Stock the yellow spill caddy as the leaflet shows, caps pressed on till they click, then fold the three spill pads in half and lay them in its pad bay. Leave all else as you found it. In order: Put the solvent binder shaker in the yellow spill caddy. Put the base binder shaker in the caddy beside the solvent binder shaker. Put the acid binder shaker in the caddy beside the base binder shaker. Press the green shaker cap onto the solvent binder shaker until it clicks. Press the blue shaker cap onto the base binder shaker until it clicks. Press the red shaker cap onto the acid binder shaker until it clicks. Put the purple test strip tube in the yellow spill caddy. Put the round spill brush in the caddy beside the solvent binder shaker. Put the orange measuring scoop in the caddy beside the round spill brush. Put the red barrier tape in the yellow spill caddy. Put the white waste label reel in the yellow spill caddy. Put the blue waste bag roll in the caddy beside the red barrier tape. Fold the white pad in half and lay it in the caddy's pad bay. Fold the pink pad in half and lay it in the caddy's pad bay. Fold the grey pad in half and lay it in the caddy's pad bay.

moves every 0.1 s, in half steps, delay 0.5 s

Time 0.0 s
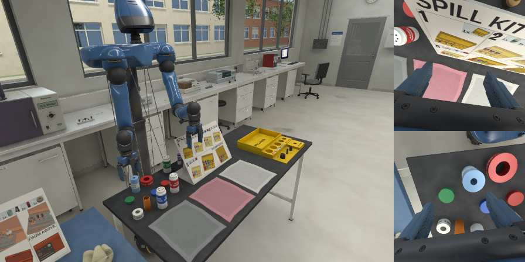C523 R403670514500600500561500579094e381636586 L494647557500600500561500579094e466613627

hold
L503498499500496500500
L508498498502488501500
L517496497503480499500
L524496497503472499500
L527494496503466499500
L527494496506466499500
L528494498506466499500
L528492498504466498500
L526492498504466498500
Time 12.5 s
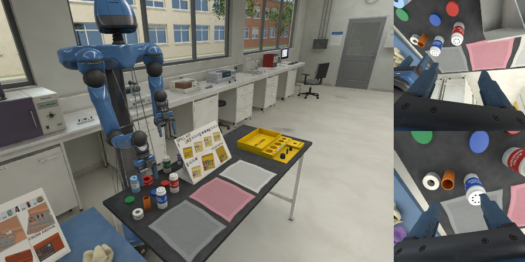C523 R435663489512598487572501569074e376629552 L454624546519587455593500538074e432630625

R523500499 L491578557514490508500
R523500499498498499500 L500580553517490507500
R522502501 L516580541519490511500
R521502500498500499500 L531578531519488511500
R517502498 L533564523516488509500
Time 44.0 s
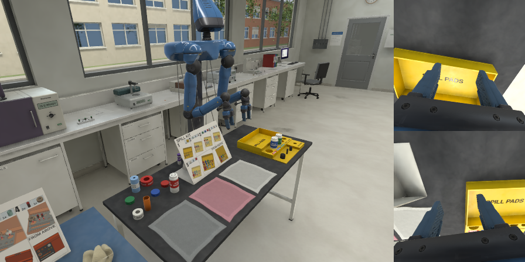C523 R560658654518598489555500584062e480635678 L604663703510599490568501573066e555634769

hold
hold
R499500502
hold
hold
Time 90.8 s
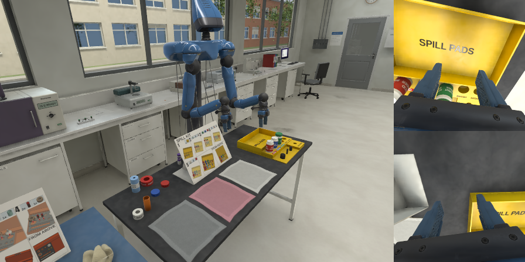C523 R557666655512599493554499584062e477635678 L630666677506600494568500574064e578634738

L447500553497500498500
R500500500 L458500541498500499500
L474498525
L490500510500500500500
hold
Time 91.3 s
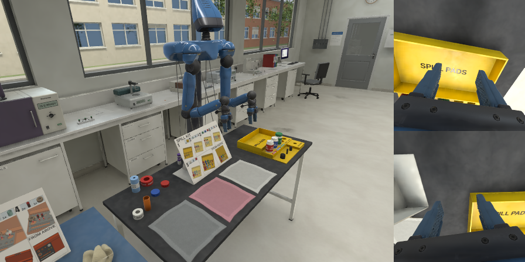C523 R556666655512599493554499584062e477635678 L613666693509599492568500574064e562636757

hold
hold
B496500500
B485500500
B470500500
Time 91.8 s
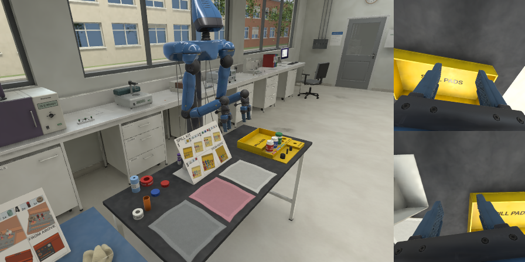C523 R556666655512599493554499584062e477635678 L603665703511599490567500574064e554635769

B456500499
B448500499
B445500499
B448500499
B457500499
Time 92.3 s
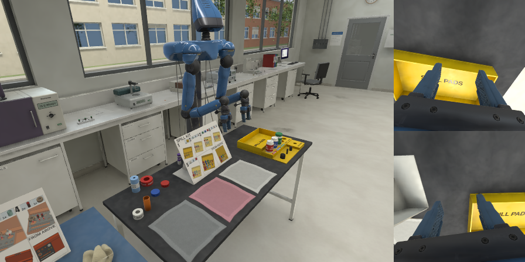C523 R555666656512599493554499584062e475635680 L603666703510599491567500574064e552635771

B471500499
B487500500
B499499500
B503496500
B502491500
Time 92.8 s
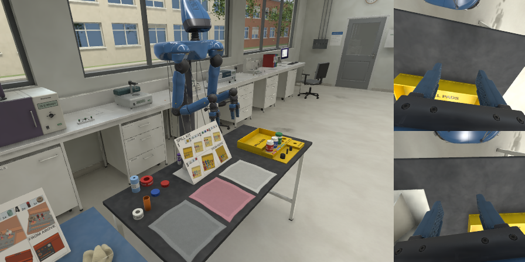C523 R533665676513599493554500584062e455635699 L580665723511599490568500574064e532635789

B500487500
B498483500
B498479500
B499475500
B500472500
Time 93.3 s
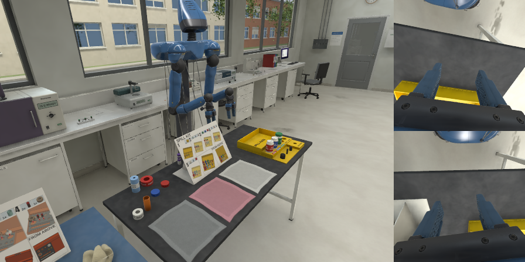C523 R528666679512599493554500584062e449635703 L576665727510599490568500574064e526635794

B500469500
B500465500
B500462500
B500459500
B500456500
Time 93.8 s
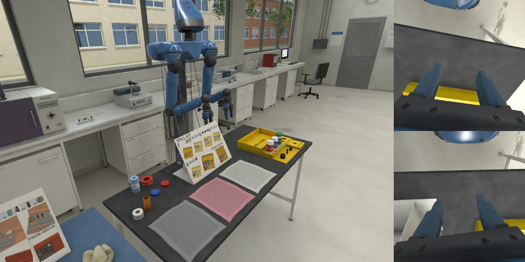C523 R521665672512599493554500584062e442635696 L568665720510599490568500574064e519635786

B500453500
B500451500
B500449500
B500447500
B500445500
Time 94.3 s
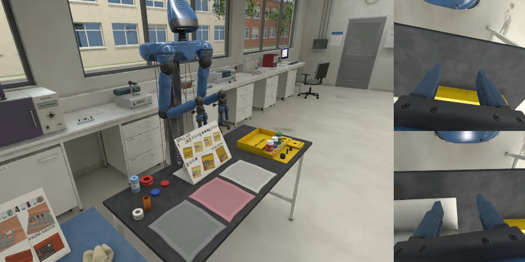C523 R508666657512599493554500584062e428635681 L555665705510599490568500574064e505635772

B500444500
B500442500
B500441500
B500441500
B500441500
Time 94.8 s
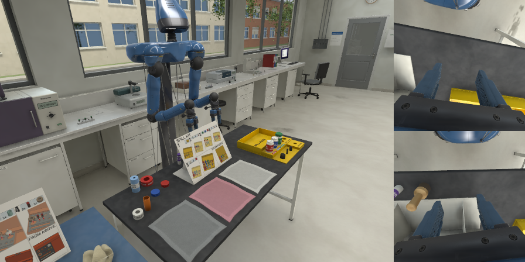C523 R489666637512599493554500584062e409635661 L536665684510599490568500574064e486635751

B500441500
B500440500
B500441499
B500441499
B500442500
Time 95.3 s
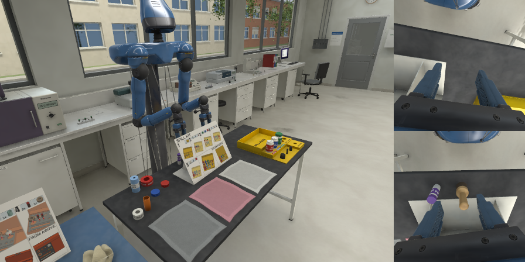C523 R467666613512599493554499584062e387635637 L514665661510599490568500574064e465635728

B500444501
B500446500
B500447500
B500449500
B500452500
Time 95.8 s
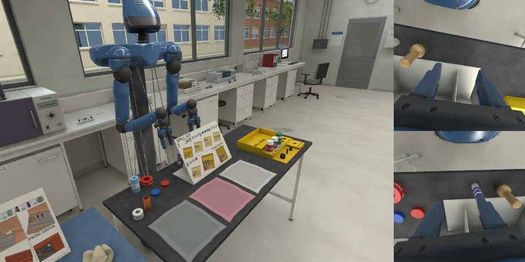C523 R444666589512599493554499584062e365635613 L492665636510599490568500574064e442635703

B500454500
B500457500
B500460500
B500463500
B500466500
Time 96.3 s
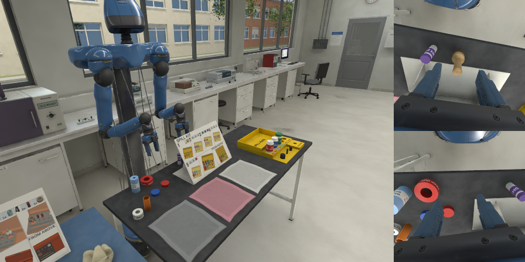C523 R424666566512599493554499584062e345635591 L471665614510599490568500574064e422635681

B500469500
B500473500
B500477500
B500481500
B500484500
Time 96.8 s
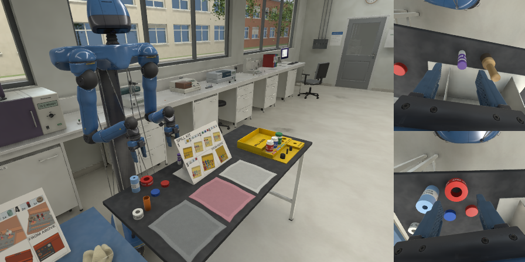C523 R408666549512599493554499584062e329635573 L455665597510599490568500574064e406635664

B500488500
B500493500
B500497500
hold
hold
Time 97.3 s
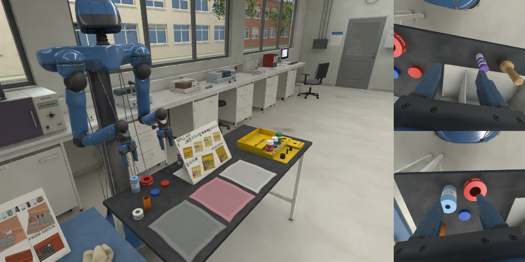C523 R398666538512599493554499584062e319635563 L446665586510599491568500574064e396635653

hold
hold
hold
R513504498502500501508
R531508497
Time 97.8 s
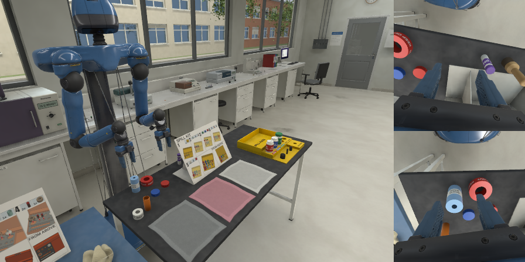C523 R396666536512599493554499584062e317635560 L443665583510599490568500574064e394635651

R550510496501500503500
R564514497502500505500
R568516497503500506500
R569516495504500505500
R569516495503500504500
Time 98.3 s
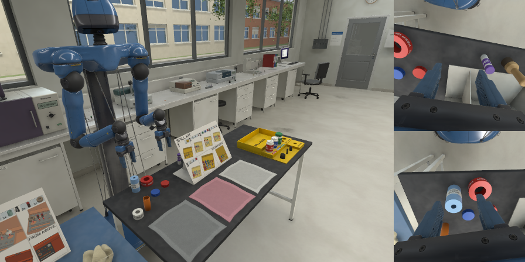C523 R397666536512599493554499584062e318635560 L443665584510599490568500574064e394635651

R566518496503500504500
R564522497503500504500
R563526499503500504500
R562530500503500504500
R561534502503500504500
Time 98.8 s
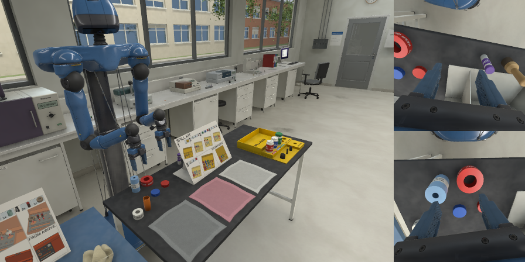C523 R414670535507600496554500584070e335636555 L443665584510599490568500574064e394635651

R558536503503500502500
R554538503502500501500
R543546501502500501500
R530554501502500501500
R513562501
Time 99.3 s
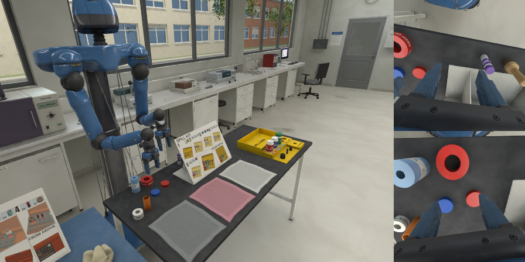C523 R432677534503600498554500584070e353634551 L443665584510599490568500574064e394635651

R503564502
R500554500
R498538499
R498520499
hold
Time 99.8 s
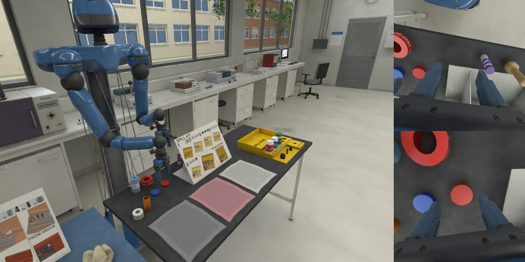C523 R445690535500600500554500584070e366629549 L443665584510599490568500574064e394635651

hold
hold
R499500502500500500460
R499500502500500500460
R500498500500500500460
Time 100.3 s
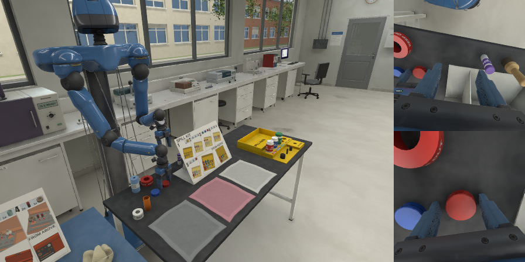C523 R445702535500600500554500584070e368629549 L443665584510599490568500574064e394635651

R500498500
R500500500500500500460
R500500500500500500460
R500500500500500500490
R500500500500500500490
R500500500500500500490
hold
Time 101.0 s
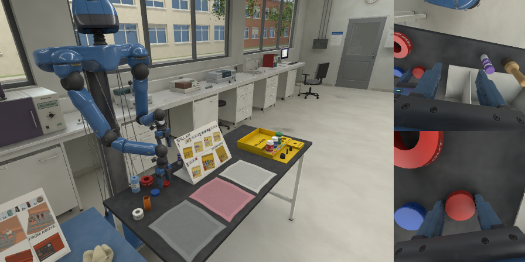C523 R445702535500600500554500584051e368629549 L443665584510599490568500574064e394635651

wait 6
R502500501
hold
hold
hold
R500482500 L500500500500500500506
R500458500
R500434500
R499418502
R496412500
R490418497
R473436491499502502500
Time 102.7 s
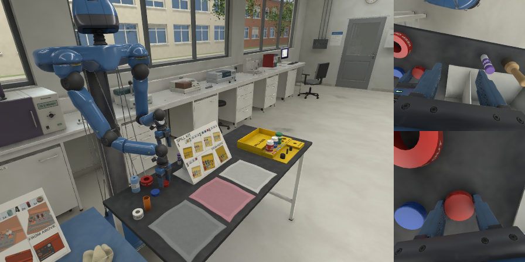C523 R445701535500600500554500584051e368629549 L443665584510599490568500574064e394635651

R455454486500504500500
R434474479498504499500
R420488475498506499500
R414494474498506499500
R412494473498506499500 L498500499
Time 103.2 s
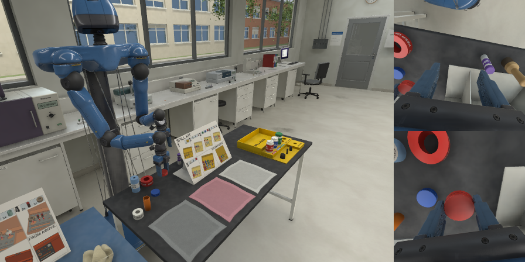C523 R444680535501600500554500584051e366629550 L443665584510599490568500574070e394635651

R412494473498506499500 L494502485500502500500
R414496474498506499500 L490504469502504501500
R415496472498508499500 L485508450503508502500
R415496472497506501500 L479512435503510504500
R413496471497506501500 L476512429503510504500
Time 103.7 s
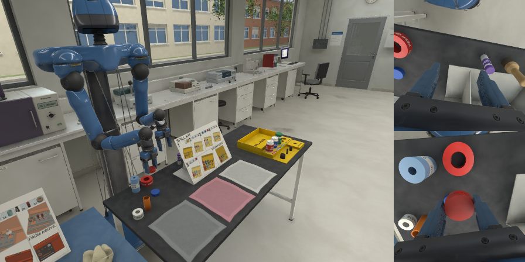C523 R426672529502600499558500581051e351634551 L443665584510599490568500574070e394635651

R413494471497506498500 L476512429503510504500
R414494474497506498500 L475512431503510504500
R417494476498506499500 L477512432503510504500
R431496480498506499500 L479512431501512503500
R452498484 L482514430501510503500
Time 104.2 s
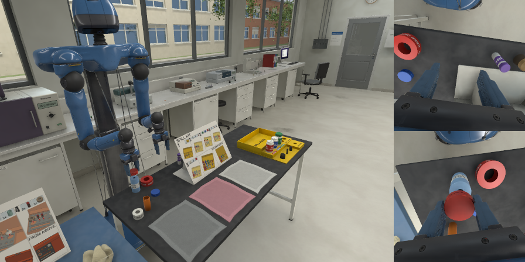C523 R402671522504600497563500578051e331636556 L440667573508599492572500570070e400636645

R475500491499502502500 L491518431503510502500
R495500497 L498522430503510502500
L504524429503510504500
L505524430503510504500
L506524432502512501500
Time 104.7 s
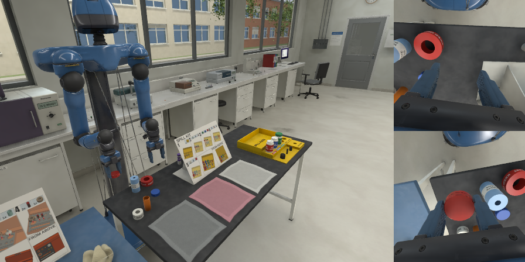C523 R379669515506600495567500574051e319635567 L433671554505600494578500562070e406636630

L506524432502512501500
L506524432503510502500
L506528437503508502500
L505538450501506503500
L503550467499504502500
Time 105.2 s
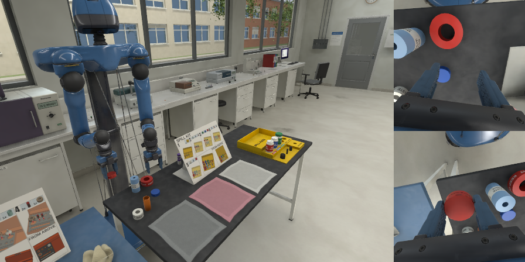C523 R376669514505600495568501573051e318635569 L433677534502600497584500555070e411633612

L502562485
L499568497498502499500
L498558503
L499540502
L500520500
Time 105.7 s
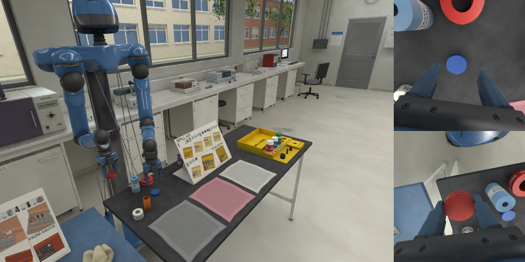C523 R376669514505600495568500573051e318635569 L434686517500600500588500547070e415626594

L500506500
L500500500
hold
hold
hold
